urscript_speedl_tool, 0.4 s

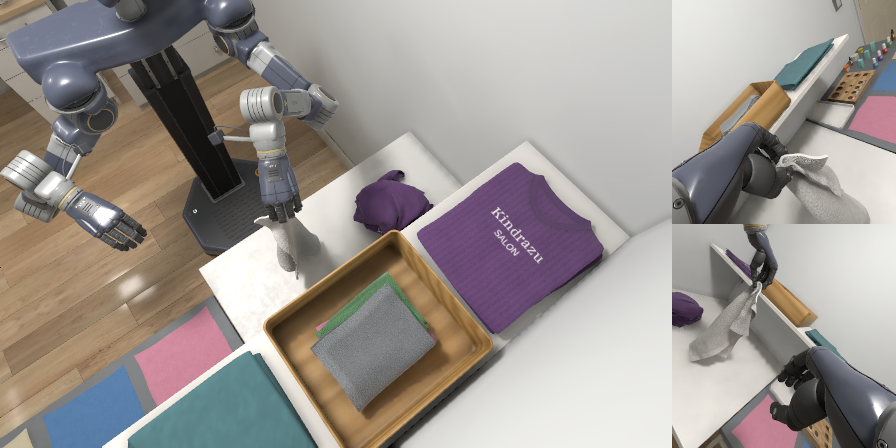R -474 893 338, 30 94 -17, 82 -34 -45, 30, tips 15 24 124, 21 69 125, 4 70 125, -12 70 122, -27 73 109. L -134 843 368, 3 99 -17, -18 17 97, 3, tips 15 -42 121, 20 -59 125, 4 -60 124, -12 -56 122, -28 -58 109. Base. Camera 1286, 0 93 37, 100 0 0

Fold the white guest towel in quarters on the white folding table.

speedl(in_tool([0.000, 0.000, 0.000, 0.00, 0.00, 0.00]), a=5) # right
rq_move(175) # right
set_thumb([0.000, 0.000, 0.000]) # right
set_index([0.000, 0.000, 0.000]) # right
set_middle([0.000, 0.000, 0.000]) # right
set_ring([0.000, 0.000, 0.000]) # right
set_little([0.000, 0.000, 0.000]) # right
speedl(in_tool([0.000, 0.000, 0.000, 0.00, 0.00, 0.00]), a=5) # left
rq_move(255) # left
set_thumb([0.000, 0.000, 0.000]) # left
set_index([0.000, 0.000, 0.000]) # left
set_middle([0.000, 0.000, 0.000]) # left
set_ring([0.000, 0.000, 0.000]) # left
set_little([0.000, 0.000, 0.000]) # left
set_base([0.000, 0.000, 0.000])
